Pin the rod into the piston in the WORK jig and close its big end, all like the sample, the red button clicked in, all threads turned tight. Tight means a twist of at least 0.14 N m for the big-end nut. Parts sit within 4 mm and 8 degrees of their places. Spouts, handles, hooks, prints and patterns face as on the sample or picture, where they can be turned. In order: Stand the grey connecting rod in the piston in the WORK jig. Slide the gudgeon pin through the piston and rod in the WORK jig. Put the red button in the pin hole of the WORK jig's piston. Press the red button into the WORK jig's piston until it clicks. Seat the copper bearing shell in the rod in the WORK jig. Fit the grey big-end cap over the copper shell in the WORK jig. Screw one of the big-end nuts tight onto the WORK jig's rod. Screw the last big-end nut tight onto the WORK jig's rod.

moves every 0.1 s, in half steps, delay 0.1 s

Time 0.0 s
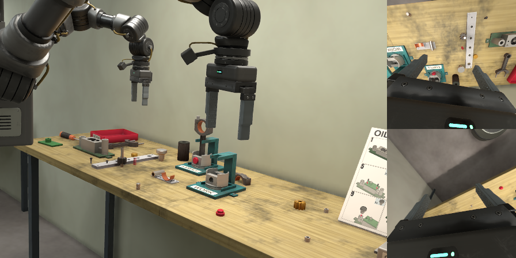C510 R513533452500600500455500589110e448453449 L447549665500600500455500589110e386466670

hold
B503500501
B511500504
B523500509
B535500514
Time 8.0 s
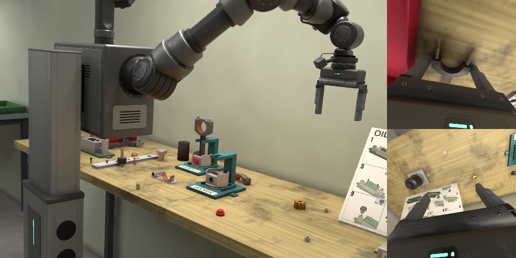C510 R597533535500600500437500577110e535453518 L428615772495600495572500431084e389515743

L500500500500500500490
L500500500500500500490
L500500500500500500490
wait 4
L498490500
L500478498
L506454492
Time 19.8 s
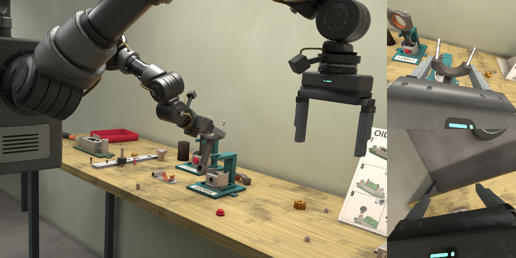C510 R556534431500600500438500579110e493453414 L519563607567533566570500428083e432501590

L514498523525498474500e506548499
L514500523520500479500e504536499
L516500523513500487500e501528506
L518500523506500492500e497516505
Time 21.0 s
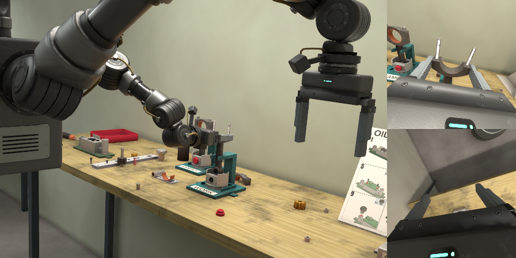C510 R556533430500600500438500579110e493453414 L527567616571509570570499429083e432514592

hold
hold
L498502500501500498500
L498508500
L498518499
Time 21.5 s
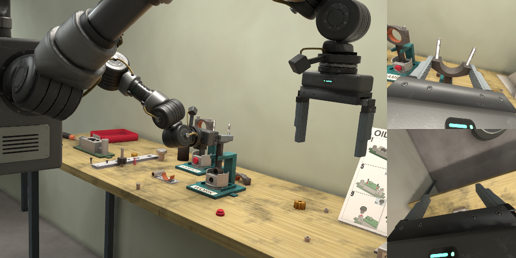C510 R556533430500600500438500579110e493453414 L526567616571508570570499429083e432515592

L498522499502500500500
L497522497
L497518497501500498500
L498512499
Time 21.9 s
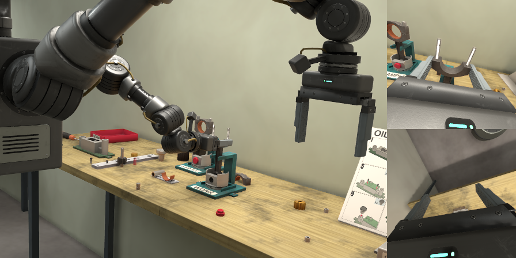C510 R556534431500600500438500579110e493453414 L526572616571508570570499429083e433518591

L498506500
hold
L500500498
hold
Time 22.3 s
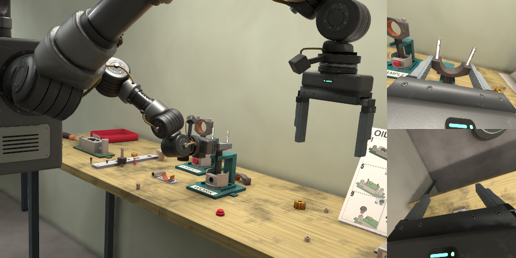C510 R556534431500600500438500579110e493453414 L526573616571507570570499429083e433519591

hold
L498500500500500500518
hold
hold
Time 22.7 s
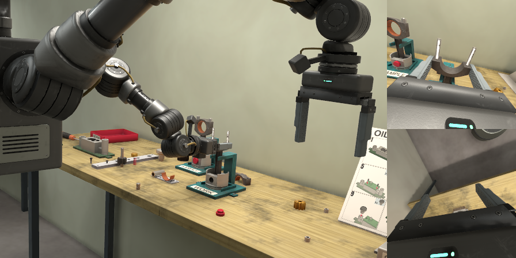C510 R556534430500600500438500579110e493453414 L526573616571507570570499429089e433519591

hold
hold
hold
L492496492
L480492484
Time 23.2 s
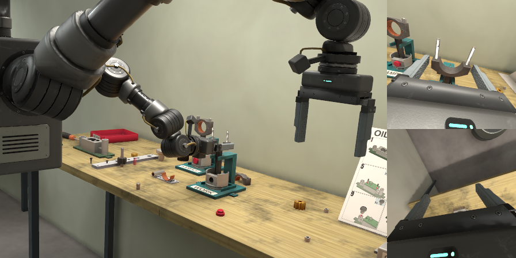C510 R556534430500600500438500579110e493453414 L526573616571507570570499429101e433519591

L460488477499500502500
L441486475495500505460
L422494492490500511460
L409508513487500513460
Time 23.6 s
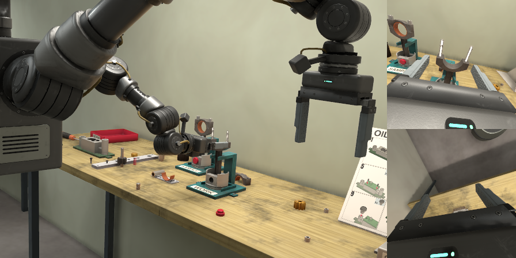C510 R556534430500600500438500579110e493453414 L517571611571510570570499429099e427518601

L402522536483500516460
L400530546482500519464
L401534550480498521500e420522578
L403536550479498523500e420516568
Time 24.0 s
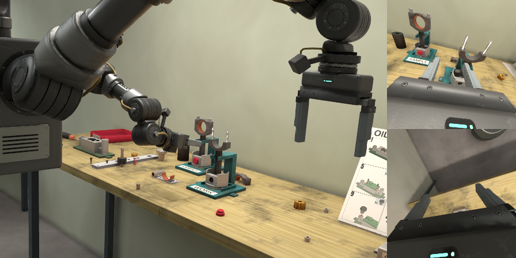C510 R556533431500600500438500579110e493453414 L497576617569527567570499429041e411522618

L403542550477500524500e416498563
L405550549477500524500e415488559
L412558554477498524500
L423566557477498526500
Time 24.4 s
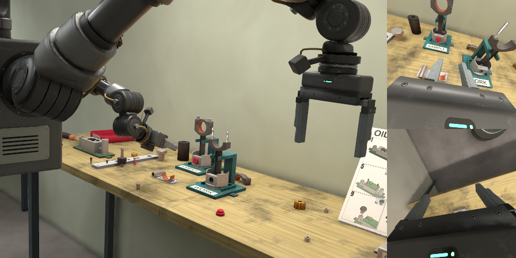C510 R556533430500600500438500579110e493453414 L477584627563548562570499429041e394521630

L439572555477500526500
L454572550476500522500
L470558538481500517500
L483540523488500511500
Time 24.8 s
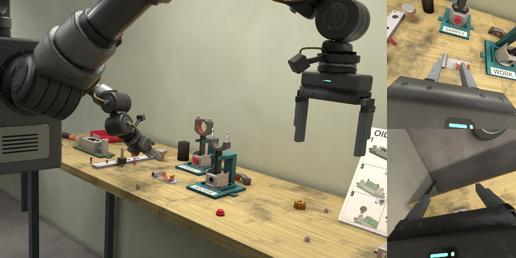C510 R556533431500600500438500579110e493453414 L466599638553567553571500430041e382522636

L494520510
L499508502499500502500
hold
hold
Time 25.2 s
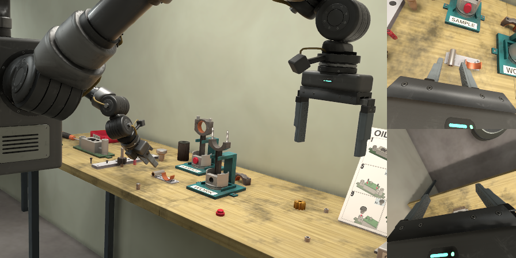C510 R556533430500600500438500579110e493453414 L464603640550570550571500430041e381523636

L502506501500502500500
L505514503
L508526506
L511532510498502500500e507510496
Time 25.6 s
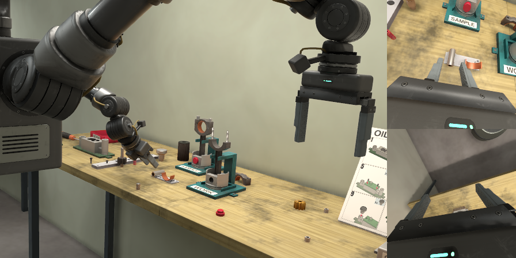C510 R556533431500600500438500579110e493453414 L465604640551570550570500429041e381525636

L511534510
L511530510
L505524505
L503512503
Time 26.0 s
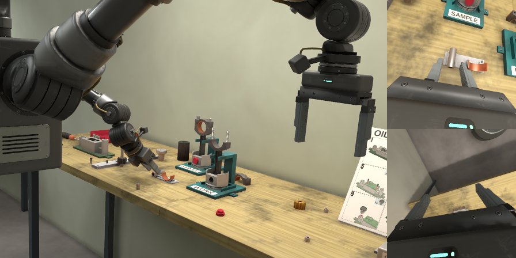C510 R556534431500600500438500579110e493453414 L467611642551571549570500428041e383528635

hold
hold
hold
L500500500500500500460
hold
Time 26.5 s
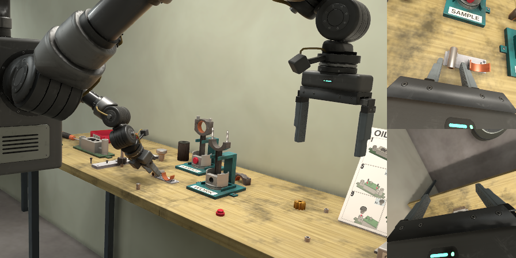C510 R556533430500600500438500579110e493453414 L468612643551571549570499428041e383528635

hold
hold
hold
hold
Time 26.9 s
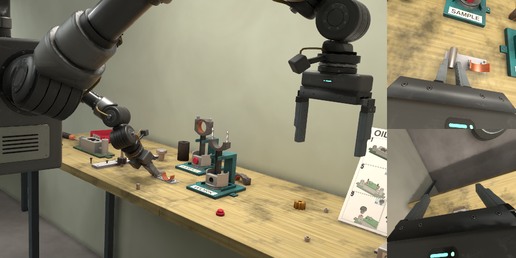C510 R556533431500600500438500579110e493453414 L468612643551571549570499428018e383528635

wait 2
L500490500
L501480498
L504462491
L507448478
L514438456
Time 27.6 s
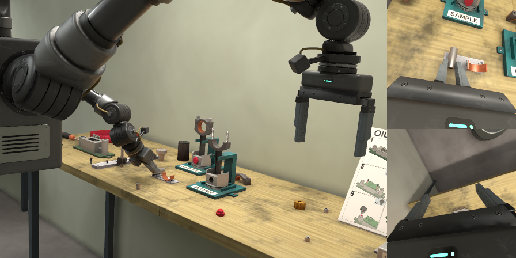C510 R556533431500600500438500579110e493453414 L468607641551571549570499428018e383524635

L526442434
L540454419e576476464
L553468411e593482449
L563482411
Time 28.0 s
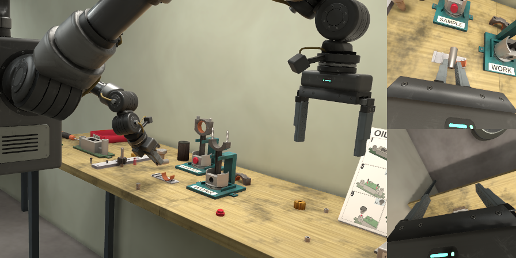C510 R556533431500600500438500579110e493453414 L474597628551571549570499428018e397520629

L571496416
L579508424
L583518433
L588526438
